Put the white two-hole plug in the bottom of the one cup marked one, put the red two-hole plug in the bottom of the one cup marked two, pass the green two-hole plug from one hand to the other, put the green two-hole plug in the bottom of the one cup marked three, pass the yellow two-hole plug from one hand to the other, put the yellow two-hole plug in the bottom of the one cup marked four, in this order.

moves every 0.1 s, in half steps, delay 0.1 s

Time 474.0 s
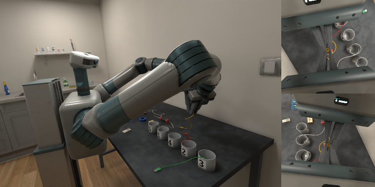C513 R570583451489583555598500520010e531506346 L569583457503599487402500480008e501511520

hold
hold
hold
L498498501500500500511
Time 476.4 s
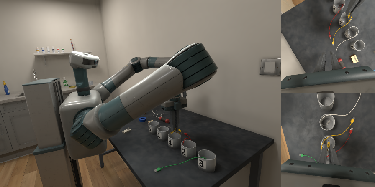C513 R539598431500600500595500532010e533507349 L565578484502599487402500481019e492510539

hold
hold
R498500499
hold
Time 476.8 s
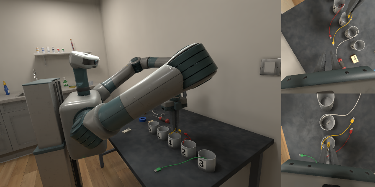C513 R539598431500600500595500532010e533507349 L565578485502599487402500481019e492510539

hold
R498514499
R498532499
R496560499e525536508
R496580499e534554511
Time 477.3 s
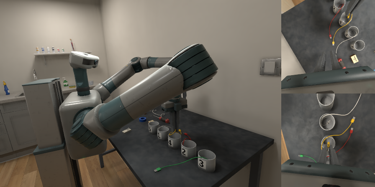C513 R540600430500600500595500532010e533508349 L565578485502599487402500481019e492510539

R496584501e535558509
R498576499e530556510
R496554501e523544508
R496534499
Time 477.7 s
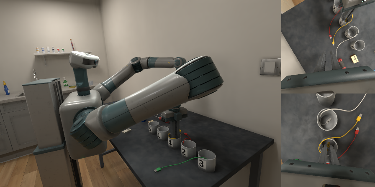C513 R539613430500600500595500532010e539516351 L566578485502599487402500481019e492510539

R496516499
hold
hold
hold
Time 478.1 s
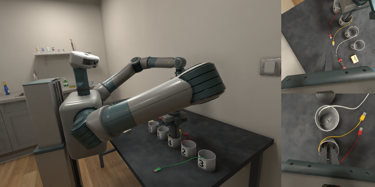C513 R539618431500600500595500532010e540520351 L565578485502599487402500481019e492510539

R498498499500500500510
R498498499500500500507
hold
hold
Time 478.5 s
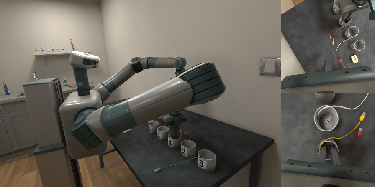C513 R540618431500600500595500532016e540520351 L566578485502599487402500481019e492510539

R495496497
R495480497
R495456497
R493418496e479464484
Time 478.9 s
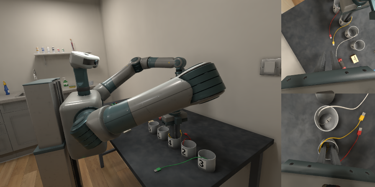C513 R540617431500600500595500532016e540520351 L566578485502599487402500481019e491510539

R489386493e470452480
R481370493e462444478
R469368492e458442479 L498500499500500500526
R448376486e455442476
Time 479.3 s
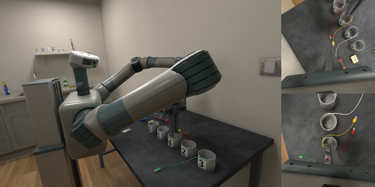C513 R538599430501600500595499532017e535512348 L565578484502599487402500481022e492509539

R433388480499500502540e453446475 L498498501500500500533
R433412480499500502540e460456477
R444438483498500499540e471470484
R465464491498500499520e486484492
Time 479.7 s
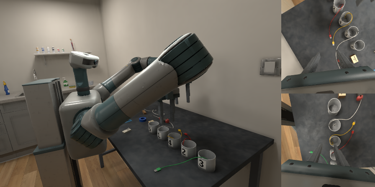C513 R528581427500600501595499532059e527502343 L565578485502599487402500481070e492510539

R483484495e494494498
R492494498499500502500
hold
hold
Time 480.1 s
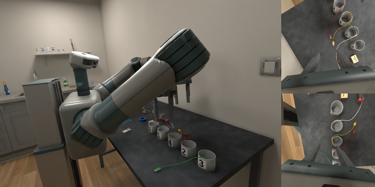C513 R525578426500600500595500532070e525500342 L566578485502599487402500481070e492510539

hold
hold
hold
L498490499500500500513
L498478499500500500540
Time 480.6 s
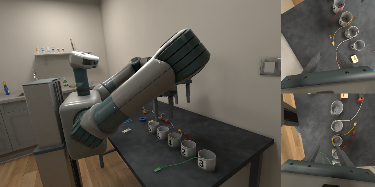C513 R525578426500600500595500532070e525500342 L565578485502599487402500481073e492510539

L498460499500500500531
L496450499500500500518
L496450499
L496462499
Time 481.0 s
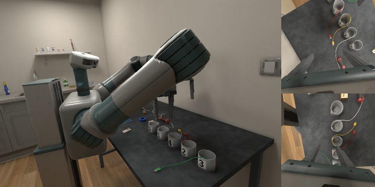C513 R525578426500600500595500532070e525500342 L565571485502599487402500481128e491508538

L498476501
hold
hold
hold
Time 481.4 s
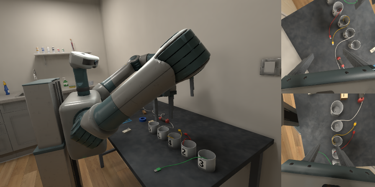C513 R525578426500600500595500532070e525500342 L565568485502599487402499481128e490506537

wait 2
R501514502500494500490
R509534506500488500466
R518564511500478500500e537538518
R524588512500470500483e546552522
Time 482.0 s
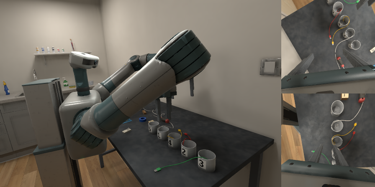C513 R525581426500600500594500534036e526501342 L565568485502599487402500481128e490506537

R526600513500466500500e550560523
R522598510500470500497e546560522
R514580508501478498500e535550517
R507560504501488498500
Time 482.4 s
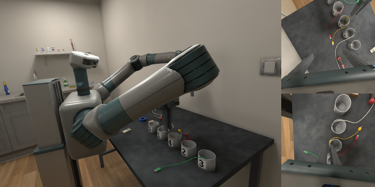C513 R530596428499600500586501550016e533510346 L566568485502599487402499481128e490506537

R501540502501494498500
R499524502
hold
R499504502
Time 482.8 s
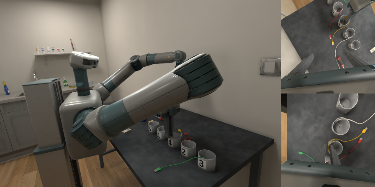C513 R531605429500600500584500555016e536514347 L565568485502599487402500481128e490506537

hold
hold
R498498499500500500484
hold
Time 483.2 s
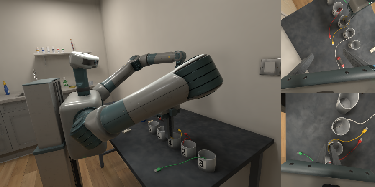C513 R531606429500600500584500555016e536514348 L565568485502599487402500481128e490506537

hold
hold
hold
hold
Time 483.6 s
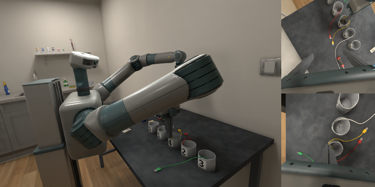C513 R531606429500600500583500555001e536514348 L565568485502599487402499481128e490506537

hold
hold
hold
hold
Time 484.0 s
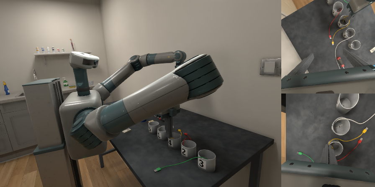C513 R531606429500600500583500555001e536514348 L565568485502599487402499481128e490506537

hold
hold
R499494502500502500500
R503488505500504500500
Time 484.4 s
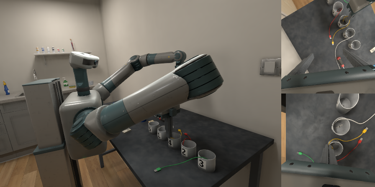C513 R531605429500600500584500555001e536514348 L565568485502599487402499481128e490506537

R510484509500506500500
R515484514500508500500
R519494515500510500500
R519508515500512500500e512512516
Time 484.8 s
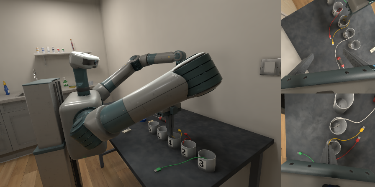C513 R533603430500600500585500552001e536513348 L565568485502599487402500481128e490506537

R513520512500512500500e515520512
R508526508501510498500e518526511
R503522505501508498500
R499518502
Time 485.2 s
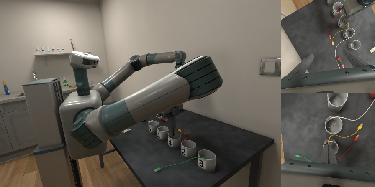C513 R536607432500600500589500546001e538515351 L565568485502599487402499481128e490506537

hold
hold
L498498499
hold
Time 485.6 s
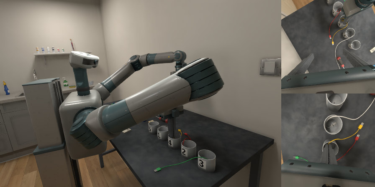C513 R536608432500600500589500545001e539517351 L565568485502599487402500481128e490506537

hold
R501502498
R502502494
R504504493
R503504490500500500512e497498495
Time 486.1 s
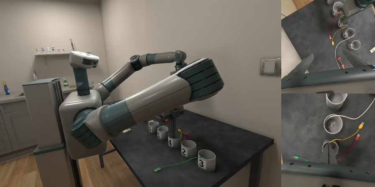C513 R536609432500600500589500545001e539517351 L565568485502599487402499481128e491506537

hold
hold
hold
R500496500
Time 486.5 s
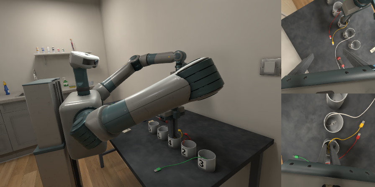C513 R537610431500600500589500545013e538516350 L565568485502599487402499481128e491506537

R500482500
R498462499500500500506
R496430501
R494408498500500500530e475462485
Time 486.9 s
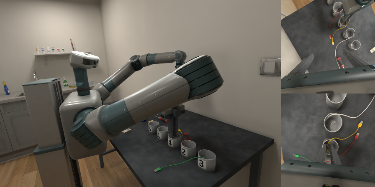C513 R537606431500600500589499545019e537515349 L566568485502599487402499481128e491506537

R489394493e471460484
R485404488499500502534e473466483
R483422485e476472481
R482436483498500501536e478476482
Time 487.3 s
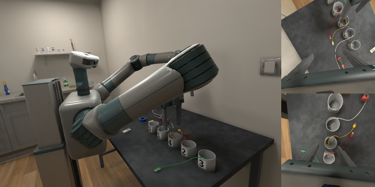C513 R536590429500600501589500545082e532508346 L565568484502599487402500481128e490506537

R480446482498500499500e480482482
R480452482500500500516
R481460485
R486470490
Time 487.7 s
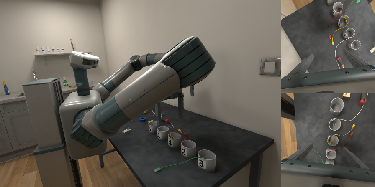C513 R533581427500600500589500545128e528504343 L565568485502599487402499481128e491506537

R491482494
R496490499498500499500
hold
R498498501
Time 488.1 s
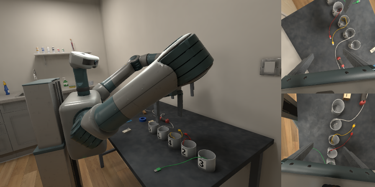C513 R532578425500600500589500545128e526503341 L566568484502599487402499481128e491506537

hold
hold
hold
hold
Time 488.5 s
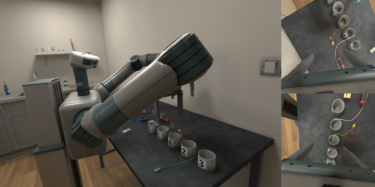C513 R532578425500600500589500545128e526502341 L565568484502599487402499481128e491506537

hold
hold
hold
hold
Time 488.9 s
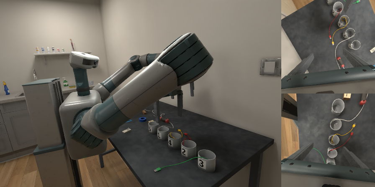C513 R532578425500600500589500545128e526502341 L565568484502599487402499481128e491506537

done
